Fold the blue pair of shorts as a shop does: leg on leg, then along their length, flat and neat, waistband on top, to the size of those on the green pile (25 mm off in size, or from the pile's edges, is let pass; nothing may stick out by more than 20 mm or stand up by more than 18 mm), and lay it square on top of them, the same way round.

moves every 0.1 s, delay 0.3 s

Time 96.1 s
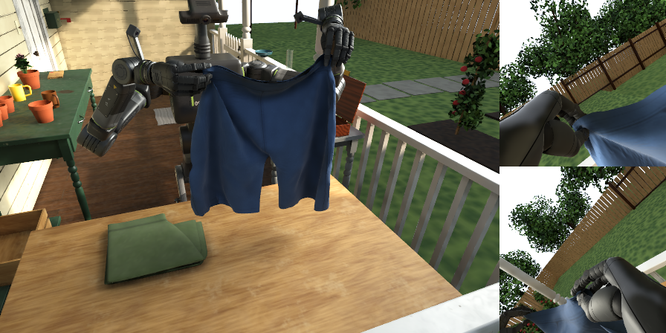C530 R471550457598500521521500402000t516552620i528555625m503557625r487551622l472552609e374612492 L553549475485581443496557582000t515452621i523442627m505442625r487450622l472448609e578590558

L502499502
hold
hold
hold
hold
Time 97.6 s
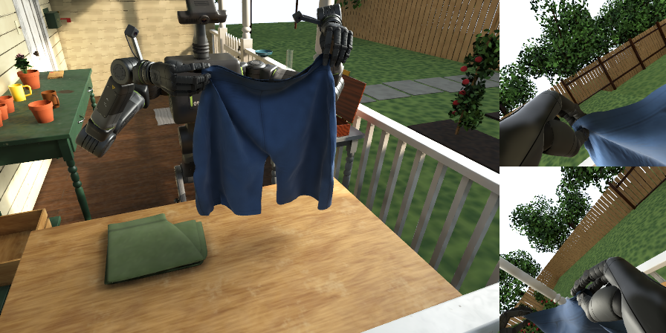C530 R470549458598500521521500402000t516552620i528555625m503557625r487551622l472552609e374612492 L552549476486581443496557582000t515452621i523442627m505442625r487450622l472448609e578591559

hold
hold
hold
hold
hold
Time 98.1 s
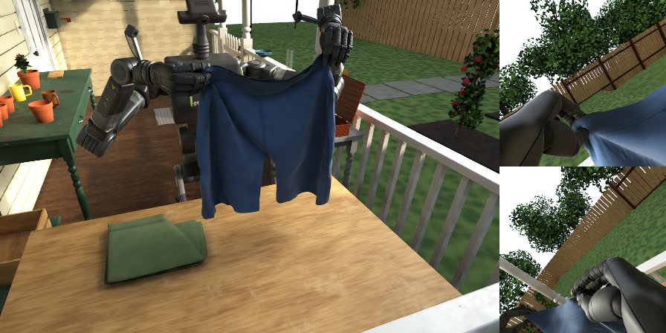C530 R470549458598500521521500402000t516552620i528555625m503557625r487551622l472552609e374612492 L552549476486581443496557582000t515452621i523442627m505442625r487450622l472448609e578591559

hold
hold
hold
hold
hold
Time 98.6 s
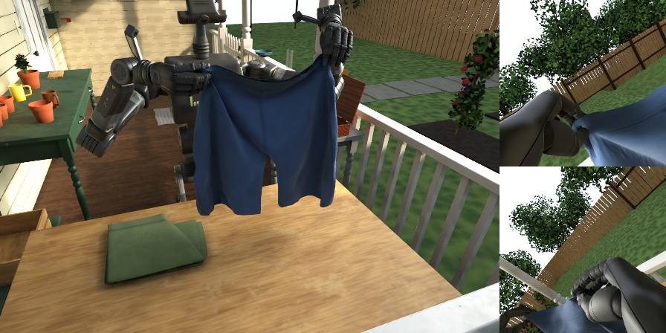C530 R470549458598500521521500402000t516552620i528555625m503557625r487551622l472552609e374612492 L552549476486581443496557582000t515452621i523442627m505442625r487450622l472448609e578591559

hold
hold
hold
hold
hold
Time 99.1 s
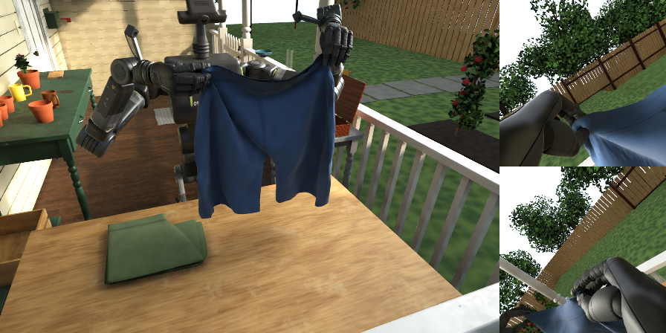C530 R470549458598500521521500402000t516552620i528555625m503557625r487551622l472552609e374612492 L552549476486581443496557582000t515452621i523442627m505442625r487450622l472448609e578591559

hold
hold
hold
hold
hold
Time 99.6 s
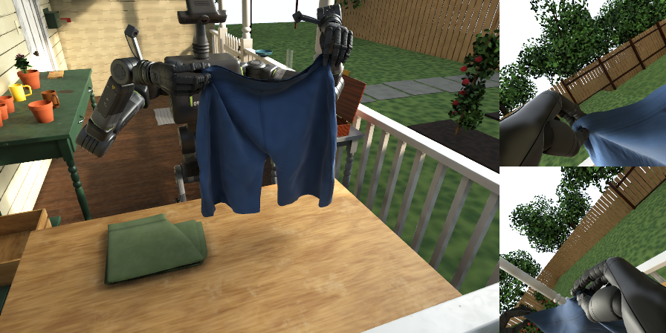C530 R470549458598500521521500402000t516552620i528555625m503557625r487551622l472552609e374612492 L552549476486581443496557582000t515452621i523442627m505442625r487450622l472448609e578591559

hold
hold
hold
hold
hold
